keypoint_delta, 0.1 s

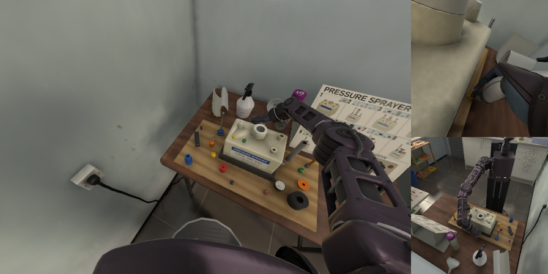R 232 545 431, -12 97 -20, -84 1 54, 0, tips 13 31 104, 14 45 105, 5 36 60, -8 34 53, -17 33 48. Base. Camera 607, 0 80 60, 100 0 0

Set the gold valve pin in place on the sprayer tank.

R499484500t501505498i501495498m500500498r500500498l500500498
